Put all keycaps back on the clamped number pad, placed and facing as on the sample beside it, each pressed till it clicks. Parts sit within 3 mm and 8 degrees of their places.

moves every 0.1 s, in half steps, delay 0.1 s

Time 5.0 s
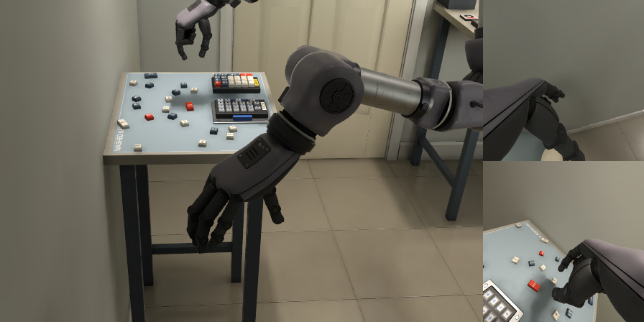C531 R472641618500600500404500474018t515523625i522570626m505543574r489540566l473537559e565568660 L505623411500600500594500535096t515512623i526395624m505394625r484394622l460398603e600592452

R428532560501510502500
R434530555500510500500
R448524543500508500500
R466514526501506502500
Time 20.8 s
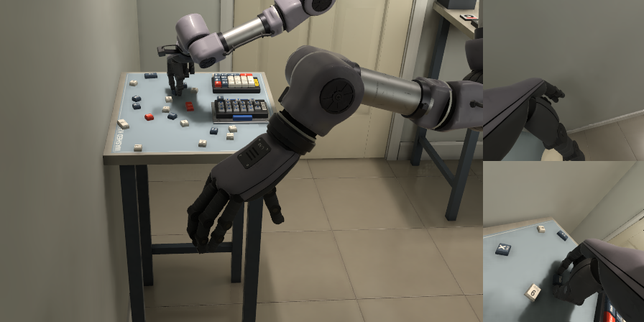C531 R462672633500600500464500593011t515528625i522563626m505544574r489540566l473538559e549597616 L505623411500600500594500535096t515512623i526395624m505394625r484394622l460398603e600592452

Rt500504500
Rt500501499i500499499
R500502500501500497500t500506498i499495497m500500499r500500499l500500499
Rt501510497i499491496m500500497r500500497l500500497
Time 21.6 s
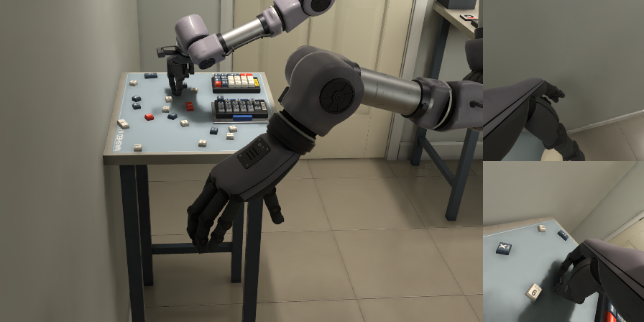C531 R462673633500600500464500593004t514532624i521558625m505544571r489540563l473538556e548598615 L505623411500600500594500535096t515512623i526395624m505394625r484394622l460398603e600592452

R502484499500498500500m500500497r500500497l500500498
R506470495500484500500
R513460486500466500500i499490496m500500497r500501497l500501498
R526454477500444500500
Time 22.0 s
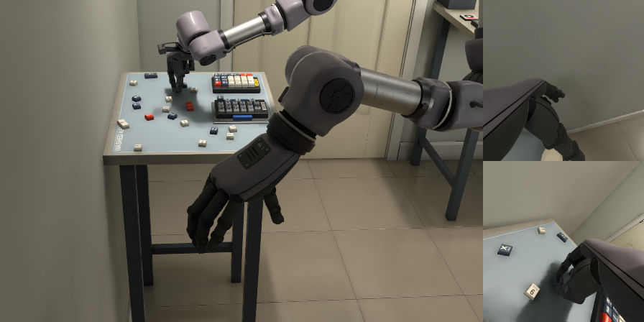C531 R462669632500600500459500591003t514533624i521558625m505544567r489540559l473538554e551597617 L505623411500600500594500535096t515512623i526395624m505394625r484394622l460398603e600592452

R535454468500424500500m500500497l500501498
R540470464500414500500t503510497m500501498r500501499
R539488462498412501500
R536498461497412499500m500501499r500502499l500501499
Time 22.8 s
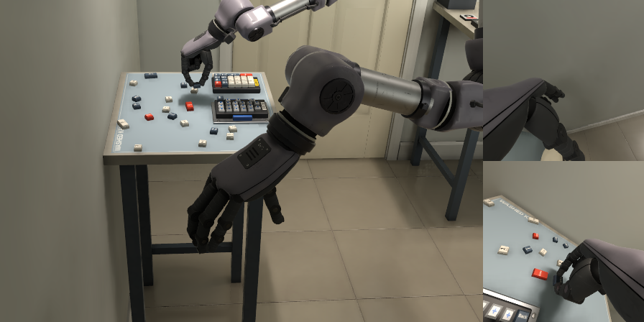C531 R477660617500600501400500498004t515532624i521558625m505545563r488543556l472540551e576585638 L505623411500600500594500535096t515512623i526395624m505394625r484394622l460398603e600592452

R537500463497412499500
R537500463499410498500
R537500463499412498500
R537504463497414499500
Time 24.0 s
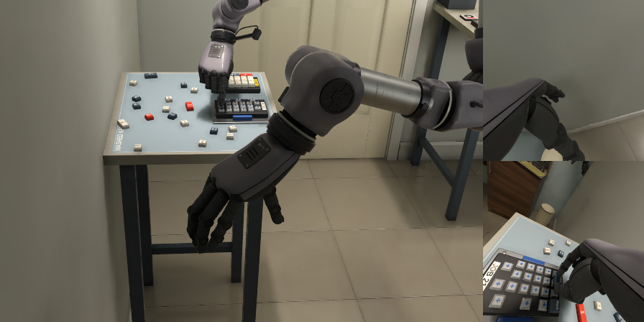C531 R494664601500600500475500403004t515532624i521558625m505545563r488543556l472540551e566580649 L505623411500600500594500535096t515512623i526395624m505394625r484394622l460398603e600592452

hold
R497504499500502500500t501505499i499495498
R497510499500504500500t500499500i500499500
R497510499i500501500
R500508500
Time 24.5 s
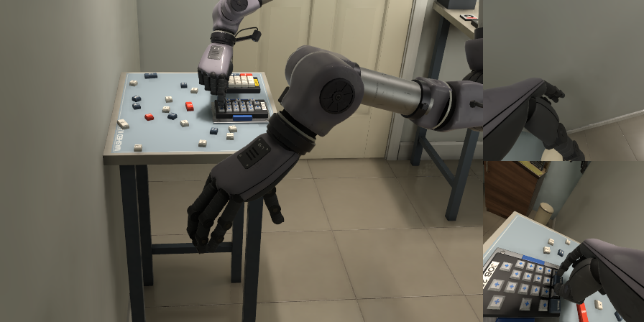C531 R493665601500600500473500404006t515531624i521559625m505545563r488543556l472540551e566581648 L505623411500600500594500535096t515512623i526395624m505394625r484394622l460398603e600592452

Rt501500500i500501500
R500502500t500499500i500501500
Rt500495500i500505500m500500501
R500498500t500491500i501511500m500499505r500498505l500499504
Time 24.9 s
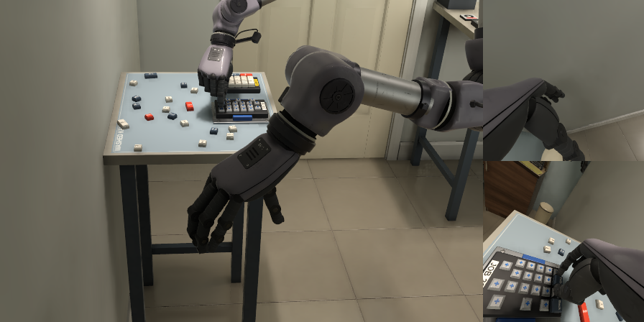C531 R493666601500600500473500404008t515530624i522560625m505545563r488543556l472540551e566581647 L505623411500600500594500535096t515512623i526395624m505394625r484394622l460398603e600592452

R498488496496500502500t500490500i501513500m500498507r500497506l501498505
R497478490492500502500t500496500i501507500m500499507r500498507l501498506
R493480481485500497500t500501500i500501500m500500506r500499505l500499504
R490490472479498490500r500500504l500500503
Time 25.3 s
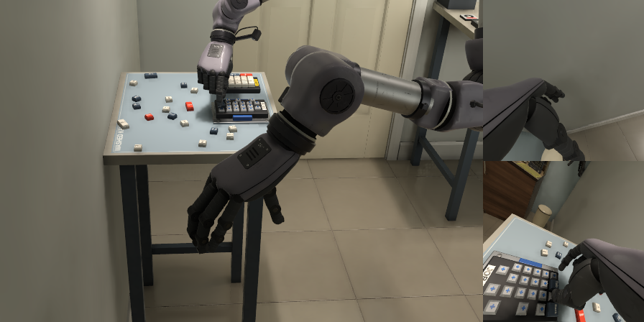C531 R493663599499600495473495404021t515521624i523572625m505543571r489540563l473537557e566580649 L505623411500600500594500535096t515512623i526395624m505394625r484394622l460398603e600592452

R492502480486498494500i500498500m500500503
R496510493l500500501
R504514500497500499500
R504514500
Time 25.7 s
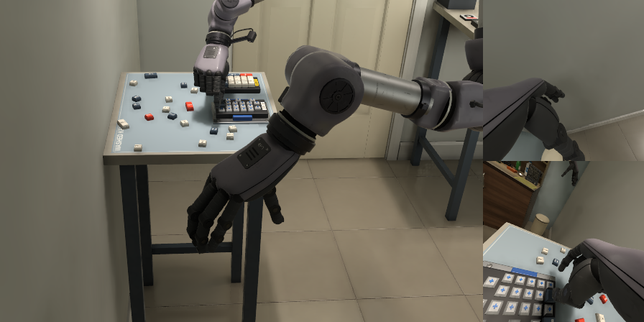C531 R492663596503599487474488404018t515523624i523570625m505543574r489540566l473537559e562581648 L505623411500600500594500535096t515512623i526395624m505394625r484394622l460398603e600592452

R504516500
R506520499t500499501
hold
R507518496t499497502
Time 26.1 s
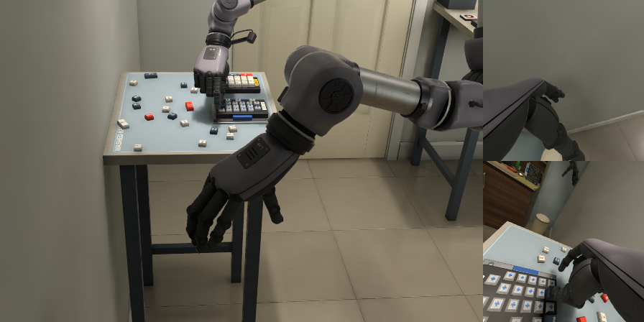C531 R491664596503599487474489404016t516526623i522569625m505543574r489540566l473537559e562582647 L504623412500600500594500535096t515512623i526395624m505394625r484394622l460398603e600592452

Rt499496502
Rt499495502
R506516495
R504504495t498494501
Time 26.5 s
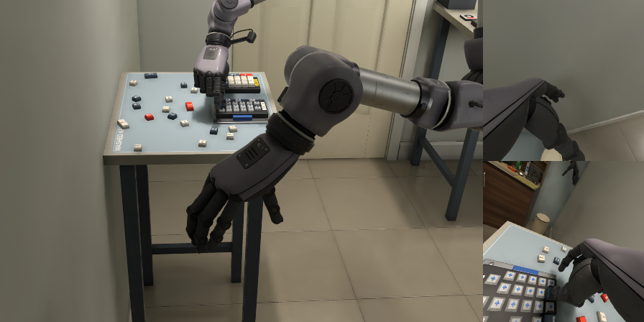C531 R491664596503599488474489404016t516526624i522569625m505543574r489540566l473537559e562582647 L504623412500600500594500535096t515512623i526395624m505394625r484394622l460398603e600592452

R498490496499502503500t498494501
R482484491514510513500
R459480485525520523500t501500500
R428486474518532527500t501502499
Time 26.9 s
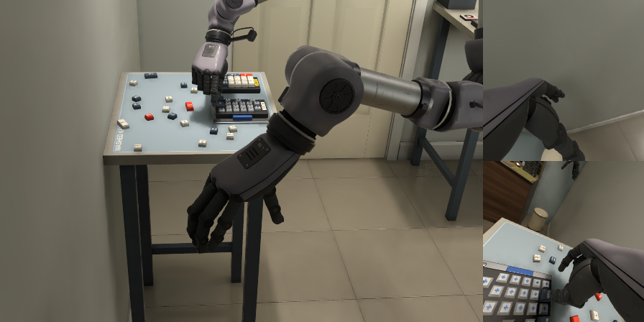C531 R489662595497600495470494405021t514520625i522569625m505543574r489540566l473537559e564582646 L505623411500600500594500535096t515512623i526395624m505394625r484394622l460398603e600592452

R398492472509542527500t501503499
R389498472506544524500
R385502469506546524500t500501500
R387508469507546523500
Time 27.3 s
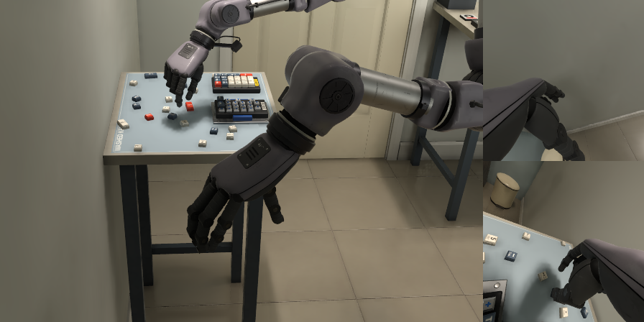C531 R467660590480598506444493418019t515523624i522569625m505543574r489540566l473537559e565592630 L505623411500600500594500535096t515512623i526395624m505394625r484394622l460398603e600592452

R387514469509546522500
R390524469511544521500
R398532469513540520500
R421532473509530513500
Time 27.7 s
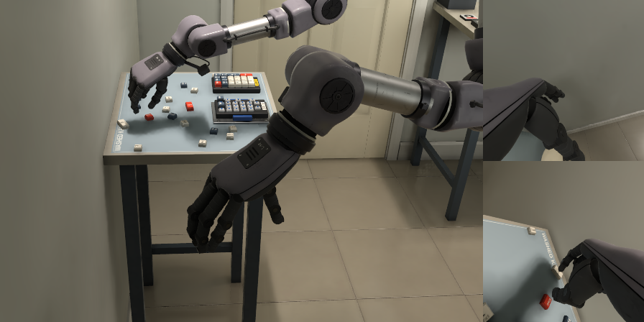C531 R443665584470593520421488439018t515523624i522569625m505543574r489540566l473537559e554600606 L505623411500600500594500535096t515512623i526395624m505394625r484394622l460398603e600592452

R447524480504520507500
R477512494
R495504498
R500500500
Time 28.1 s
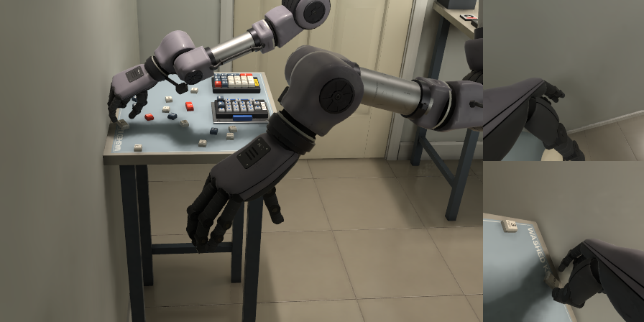C531 R433669581469591527415486449018t515523624i522569625m505543574r489540566l473537559e542600594 L505623411500600500594500535096t515512623i526395624m505394625r484394622l460398603e600592452

hold
hold
hold
R500512500t500501500
R500524500t500505500i500497500
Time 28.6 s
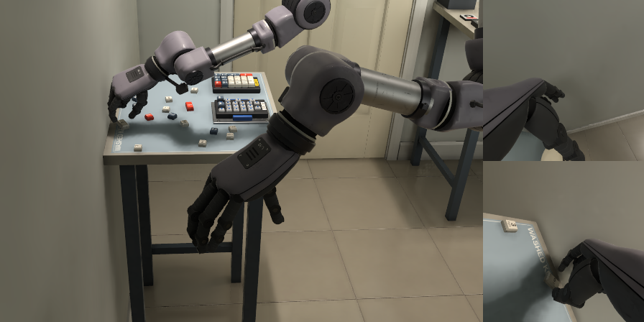C531 R433669581469591527415486449018t515523624i522569625m505543574r489540566l473537559e542600594 L505623411500600500594500535096t515512623i526395624m505394625r484394622l460398603e600592452

R500520500
Rt500504500i500497500
R500502500500502500500t500504500i500497500
Rt500504500i500497500
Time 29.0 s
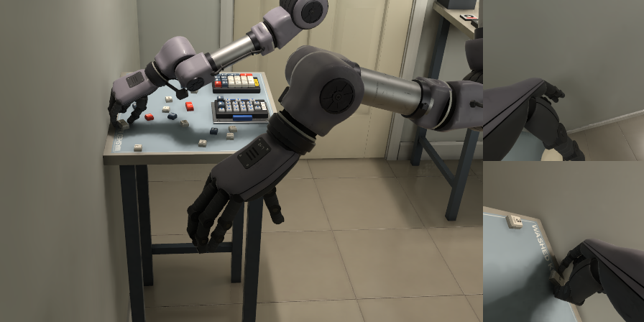C531 R433672581469591527415486449012t515528624i522566625m505543574r489540566l473537559e541599594 L505623411500600500594500535096t515512623i526395624m505394625r484394622l460398603e600592452

R500502500t500504500i499497500
Rt501504500i500497500
Rt501504500i500497500
Rt501504500i500497500
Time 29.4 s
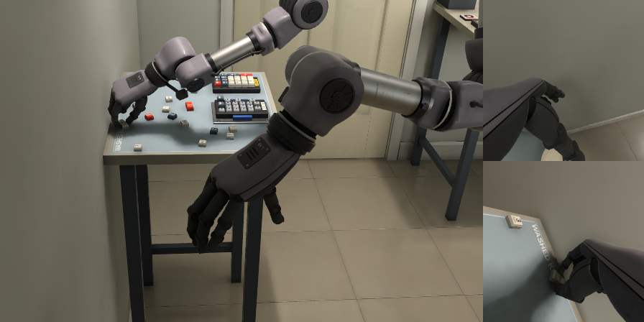C531 R433672581469591527415486450005t514532624i522562625m505543574r489540566l473537559e541599594 L505623411500600500594500535096t515512623i526395624m505394625r484394622l460398603e600592452

Rt501500500i500501500
R500500500t501504499i500497499m500500499
R503496501t501508497i499492497m500500497r500500497l500500498
R507490501t501511497i499489497
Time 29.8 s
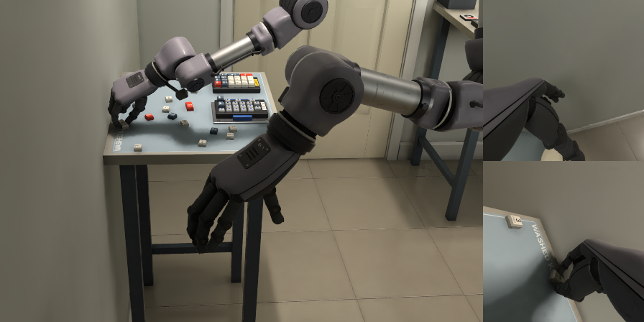C531 R433672581469591527415486450004t515534624i522562625m505543574r489540566l473537559e541599594 L505623411500600500594500535096t515512623i526395624m505394625r484394622l460398603e600592452

R519482502t501506498i500494498m500500497r500500497l500500497
R530478502t501503499i500498499m500500497r500500497
R538488503m500500497l500500498
R538504503m500500497r500501498l500501498
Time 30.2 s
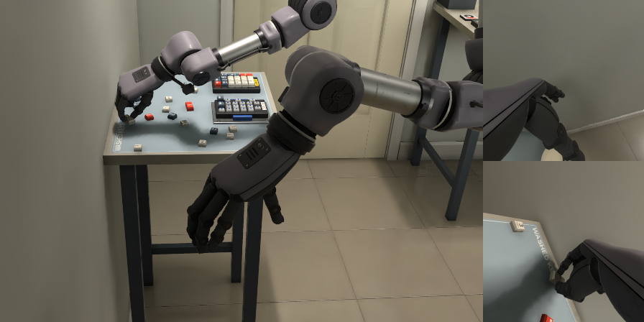C531 R438668582469591527415486450002t514535624i522561625m505543570r489540561l473537556e546600595 L505623411500600500594500535096t515512623i526395624m505394625r484394622l460398603e600592452

R528514501
R514518502
R505516502
R501510502
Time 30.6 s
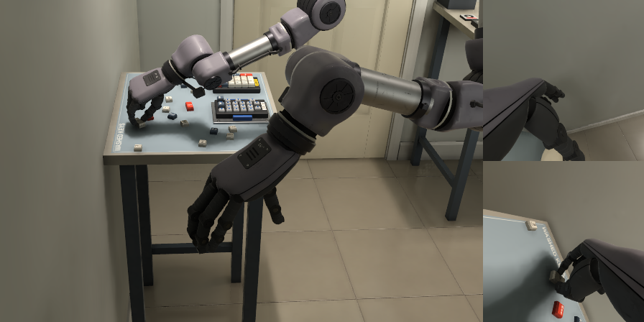C531 R443672582469591527415486450002t514535624i522561625m505543567r488541560l473538554e551601596 L505623411500600500594500535096t515512623i526395624m505394625r484394622l460398603e600592452

hold
hold
hold
Rt501501500i500498500
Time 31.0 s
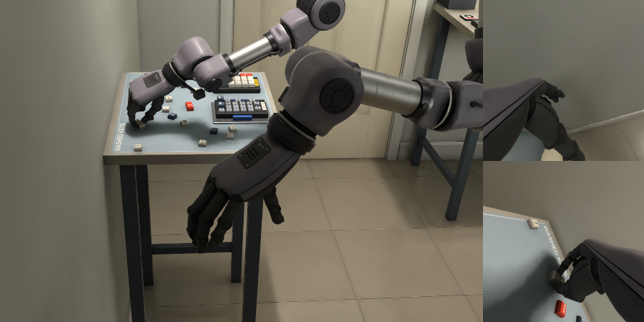C531 R443672582469591527415486450003t514535624i522561625m505543567r488541560l473538554e551601596 L505623411500600500594500535096t515512623i526395624m505394625r484394622l460398603e600592452

Rt500499500i500499500
Ri500501500
hold
Rt500499500i500502500
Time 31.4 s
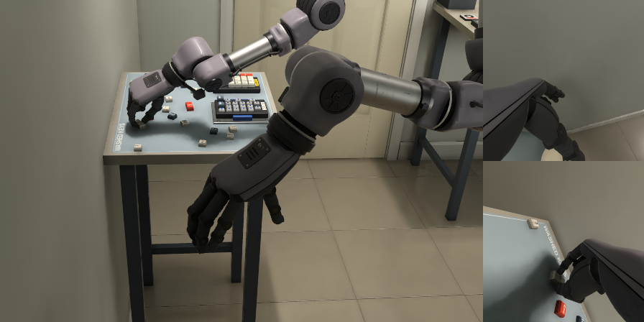C531 R443672582469591527415486450004t514533624i522562625m505543567r488541560l473538554e551601596 L505623411500600500594500535096t515512623i526395624m505394625r484394622l460398603e600592452

hold
Rt500495500i500505500
Rt501491500i501506500m500500503r500499503l500499503
Rm500500505r500499504l500499504
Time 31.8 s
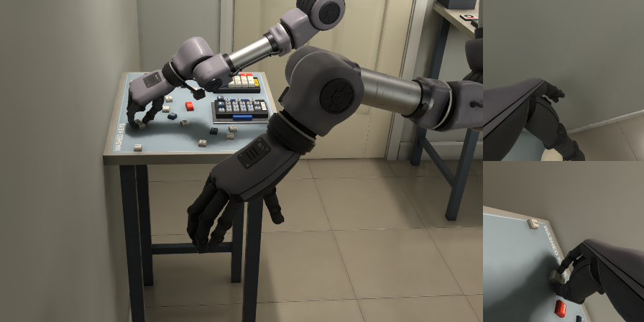C531 R443672582469591527415486450009t514530624i522566625m505543567r488541560l473538554e551601596 L505623411500600500594500535096t515512623i526395624m505394625r484394622l460398603e600592452

Ri500502501m500500505r500499505
Rt500496501m500500504r500500503l500500502
Rt501496501r500500502
R500502500l500500501
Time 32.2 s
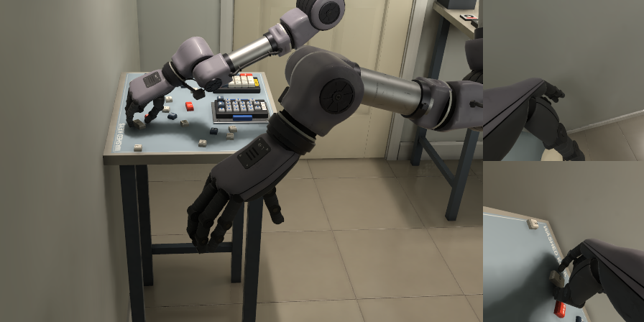C531 R443672582469591527415486450017t514525624i522569626m505543573r489540565l473537558e551601596 L505623411500600500594500535096t515512623i526395624m505394625r484394622l460398603e600592452

hold
Ri500501500
Rt501497501
R503500501
R503498501
R500490504495500494500t501497500
R496478505486500482500
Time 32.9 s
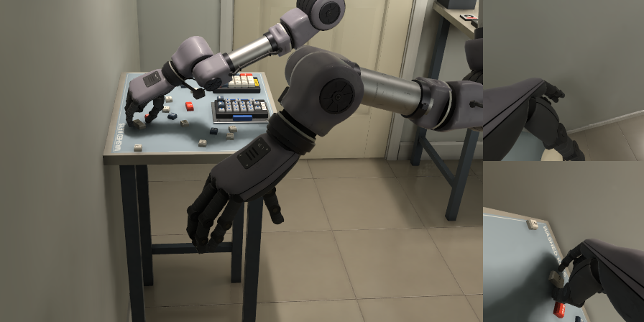C531 R443672582469591527415486450019t515522625i523570626m505543574r489540566l473537559e551601596 L505623411500600500594500535096t515512623i526395624m505394625r484394622l460398603e600592452

R493470504478504475500t500501500
R494468501475512473500t499502500
R496478502473522474500
R496494505471534474500
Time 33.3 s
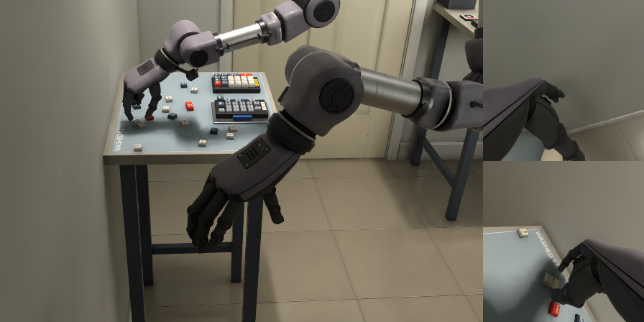C531 R443667583485598514411493455020t515522625i523570626m505543574r489540566l473537559e548600600 L505623411500600500594500535096t515512623i526395624m505394625r484394622l460398603e600592452

R496510505478534480500t500501500
R497518504491526491500
R500518500497516499500
R502508499500506500500
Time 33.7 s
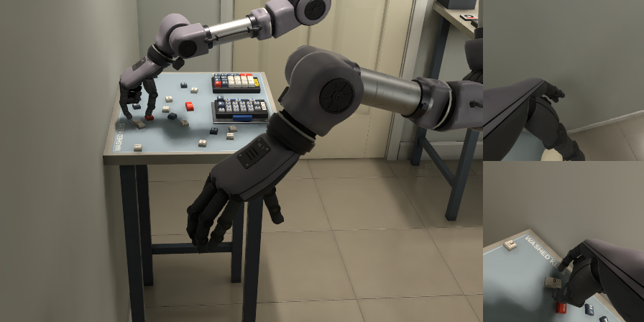C531 R443668583500600501403501477019t515523625i523570626m505543574r489540566l473537559e543600601 L505623411500600500594500535096t515512623i526395624m505394625r484394622l460398603e600592452

hold
hold
hold
hold
R497514499498490501500t500505500i500495500
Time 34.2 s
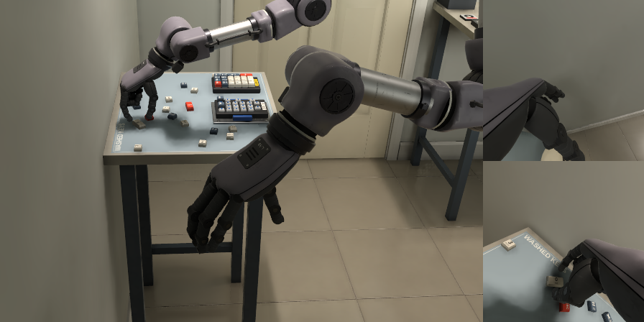C531 R443669583501600500402501479019t515523625i523570626m505543574r489540566l473537559e543600601 L505623411500600500594500535096t515512623i526395624m505394625r484394622l460398603e600592452

R496524497498482501500t500507500i499494500
R497518499500486500500t500507500i499494500
R498508501t500506500i499494500
R500504500t500506500i499494500
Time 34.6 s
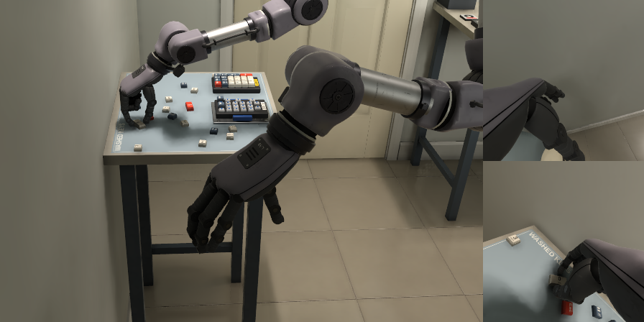C531 R442672583500600500404500471010t515529625i522564626m505543574r489540566l473537559e541599601 L505623411500600500594500535096t515512623i526395624m505394625r484394622l460398603e600592452

Rt500506499i499493499
Rt500503499i500496499
Rt501507497i499493497m500500499r500500499l500500499
Rt502511497i499489496m500500497r500500497l500500498
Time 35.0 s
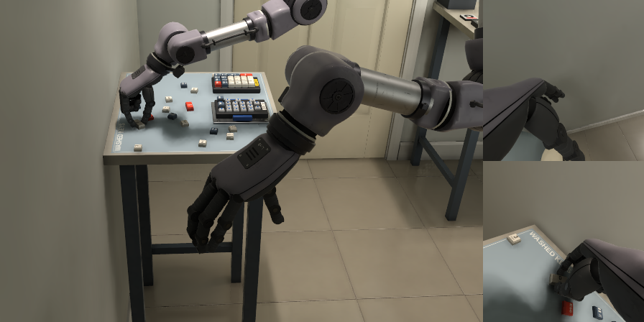C531 R442673583500600500404500471004t514532625i522560626m505543574r489540566l473537559e541599601 L505623411500600500594500535096t515512623i526395624m505394625r484394622l460398603e600592452

Rt502513496i499488496l500500497
Rm500500497r500500497
Rm500500497r500500497l500500498
R500494500m500500497l500500498
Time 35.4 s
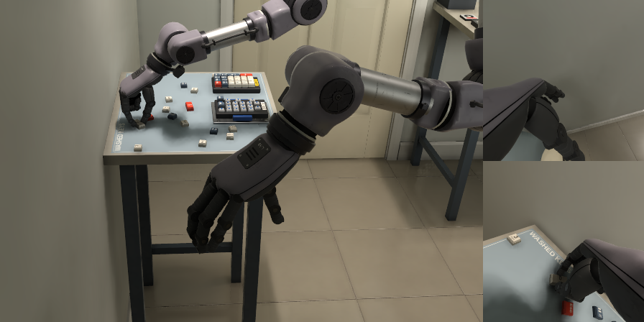C531 R442672583500600500404500471002t514534624i521559626m505543570r489540562l473537556e541599601 L505623411500600500594500535096t515512623i526395624m505394625r484394622l460398603e600592452

R500486500m500500497r500500497l500500498
R501472502
R505460502m500500497r500501497l500501498
R521452505500504500500
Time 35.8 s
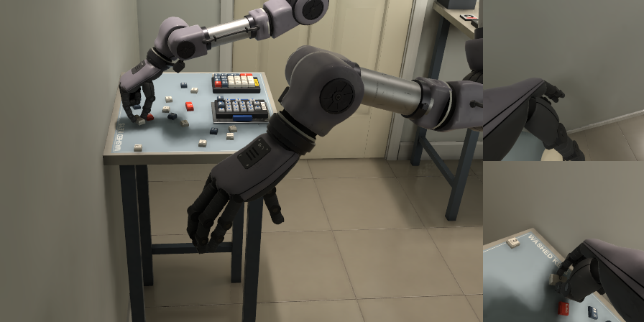C531 R443668583500600500404500471002t514534624i521559626m505543567r489540559l473538554e542599602 L505623411500600500594500535096t515512623i526395624m505394625r484394622l460398603e600592452

R546454510500510500500t503511497m500500497r500501498l500501498
R583472520500518500500
R611490528500524500500
R621500530500524500500m500502499r500502499l500501499
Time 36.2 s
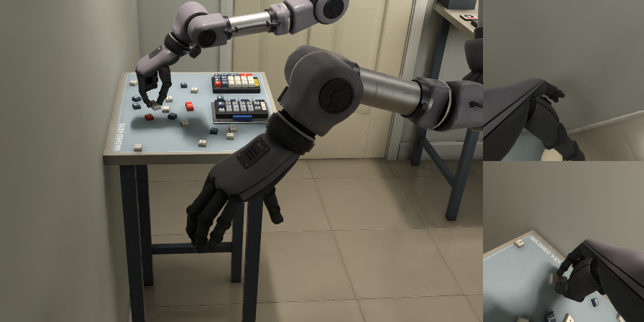C531 R456660586500600500402500480002t514534624i521559626m505543564r488541556l473539552e555600607 L505623411500600500594500535096t515512623i526395624m505394625r484394622l460398603e600592452

R621502530500526500500
R624502530500526500500
R622502531500526500500
R625502532499526498500
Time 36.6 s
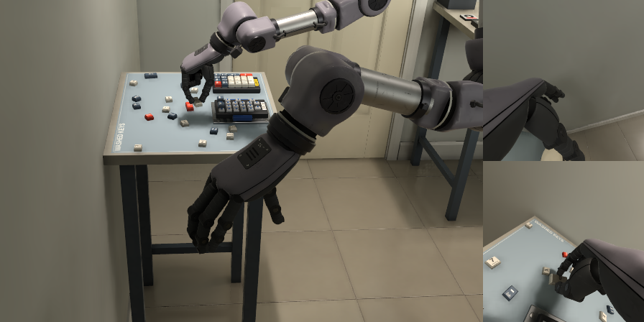C531 R482660593500600500400500499003t514534624i521559626m505545563r488543556l472540551e581595610 L505623411500600500594500535096t515512623i526395624m505394625r484394622l460398603e600592452

R621502530499526498500
R619502529500526500500
R610504526500522500500
R580508519500516500500
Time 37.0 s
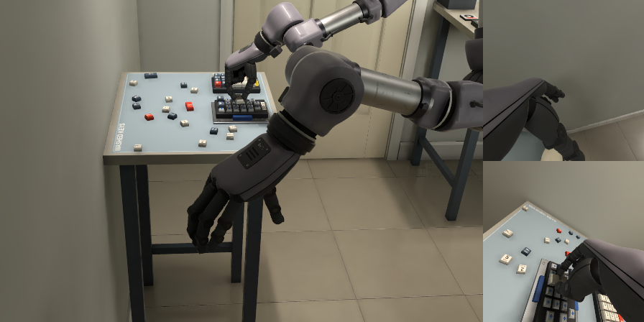C531 R508660599500600500402500519003t514534624i521559626m505545563r488543556l472540551e604584610 L505623411500600500594500535096t515512623i526395624m505394625r484394622l460398603e600592452

R552512514500510500500
R523516506500506500500
R508516503
R500510500
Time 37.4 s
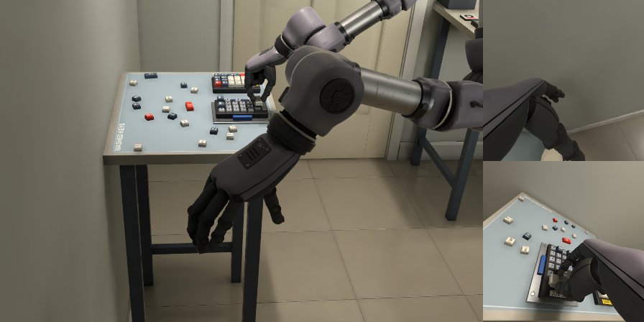C531 R518663602500600500403500526003t514534624i521559626m505545563r488543556l472540551e612577610 L505623411500600500594500535096t515512623i526395624m505394625r484394622l460398603e600592452

hold
hold
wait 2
R500506500t502506499i500494498
R500512500500502500500t500499500i500499500
